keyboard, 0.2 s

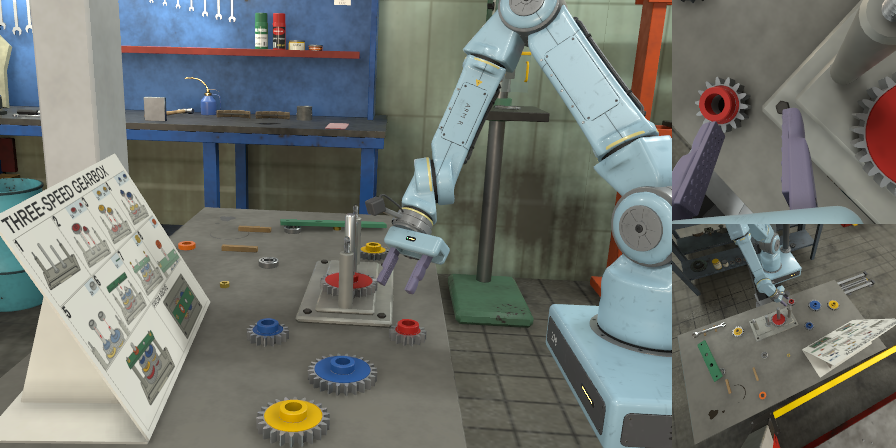R 93 373 1034, -43 76 -49, -75 0 67, 46. Base. Camera 448, 1 26 96, 100 -2 0

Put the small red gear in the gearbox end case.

> d7 f4 s36 q8 l1
